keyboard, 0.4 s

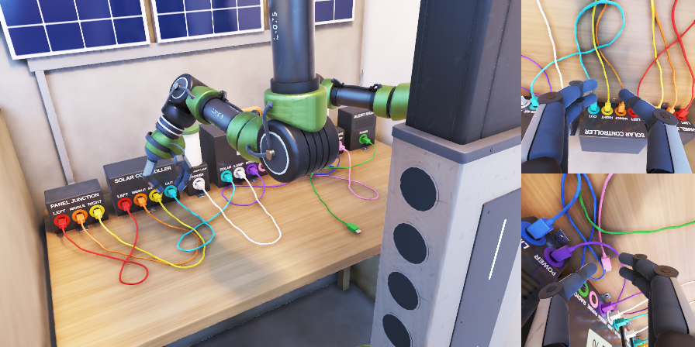R 97 512 1119, -6 100 -3, 12 -2 -99, 30, tips 0 -24 146, 12 23 147, -12 23 147. L -241 454 861, -8 99 14, -88 0 -48, 30, tips 0 24 146, 12 -23 147, -12 -23 147. Base. Camera 584, -2 45 89, 100 4 0

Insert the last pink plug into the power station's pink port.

R> a16 f9 s4 i1 q3 x1
